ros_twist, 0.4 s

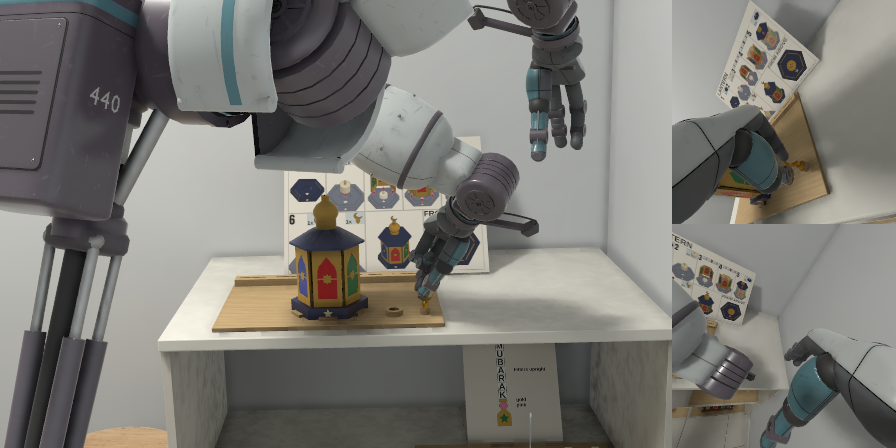R 664 -258 328, 0 0 -100, 100 0 0, 119, tips 21 -14 152, 30 130 154, 6 130 154. L 737 -11 62, -16 40 -90, -79 -60 -13, 2, tips 22 -42 152, 24 -73 154, 9 -54 93. Base. Camera -665 -645 513, 85 49 -21, 49 -87 -4

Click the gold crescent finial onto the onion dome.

right_twist: {linear: {x: 0.000, y: 0.000, z: 0.000}, angular: {x: 0.00, y: 0.00, z: 0.00}}
right_gripper: {position: 0.119}
right_thumb: {thumb_x: 0.000, thumb_y: 0.000, thumb_z: 0.000}
right_index: {index_x: 0.000, index_y: 0.000, index_z: 0.000}
right_middle: {middle_x: 0.000, middle_y: 0.000, middle_z: 0.000}
left_twist: {linear: {x: 0.001, y: 0.000, z: -0.028}, angular: {x: 0.00, y: 0.01, z: 0.00}}
left_gripper: {position: 0.000}
left_thumb: {thumb_x: -0.002, thumb_y: 0.007, thumb_z: 0.001}
left_index: {index_x: -0.002, index_y: -0.008, index_z: 0.004}
left_middle: {middle_x: 0.000, middle_y: 0.000, middle_z: 0.001}
cmd_vel: {linear: {x: 0.000, y: 0.000}, angular: {z: 0.000}}
